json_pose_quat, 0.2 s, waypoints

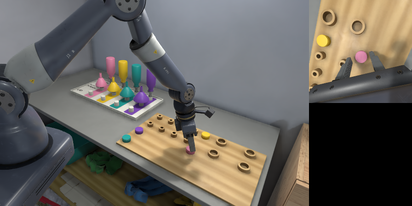R 331 -477 811, 4 -26 -96, -99 -17 0, 49. Base. Camera -334 -432 1326, 87 14 -47, 18 -98 4
{"arm": {"position": [0.331, -0.477, 0.811], "rotation": [0.087, 0.758, -0.639, 0.102], "gripper": 0.049}, "base": [0.000, 0.000, 0.000]}

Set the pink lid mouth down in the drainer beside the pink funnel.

{"arm": {"position": [0.331, -0.477, 0.791]}}
